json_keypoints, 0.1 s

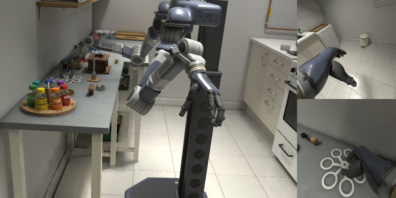R 612 -280 20, 0 42 -91, 100 0 0, 17, tips 15 24 125, 15 68 126, 6 44 74, -10 40 66, -21 39 59. L 63 645 185, 24 34 -91, 64 -76 -12, 96, tips 15 12 123, 21 -106 124, 4 -106 125, -13 -107 122, -28 -104 102. Base. Camera 289 1512 546, -8 -94 -34, -100 6 7
{"right": {"points": [611.7, -330.6, 129.3, 593.3, -280.2, 20.4, 629.9, -280.2, 20.4], "thumb": [14.7, 24.1, 124.9], "index": [14.8, 67.7, 126.3], "middle": [6.2, 43.7, 73.7], "ring": [-9.5, 40.0, 65.7], "little": [-21.4, 39.3, 59.4]}, "left": {"points": [34.6, 604.1, 294.3, 99.9, 601.0, 178.2, 25.8, 689.2, 192.1], "thumb": [15.0, 12.0, 123.1], "index": [21.1, -105.6, 124.2], "middle": [3.9, -106.2, 125.3], "ring": [-12.6, -106.9, 121.5], "little": [-28.1, -104.4, 102.2]}, "base": [0.0, 0.0, 0.000]}

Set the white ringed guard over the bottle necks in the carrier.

{"right": {"points": [611.5, -330.6, 128.3, 600.5, -280.2, 19.5, 622.0, -280.2, 19.4], "thumb": [15.7, 32.2, 122.9], "index": [15.7, 57.5, 123.4], "middle": [5.8, 43.8, 73.4], "ring": [-9.6, 40.2, 65.1], "little": [-21.4, 39.3, 59.2]}, "left": {"points": [34.9, 604.1, 294.3, 100.1, 600.9, 178.1, 26.0, 689.1, 192.0]}, "base": [-0.1, 0.0, 0.000]}
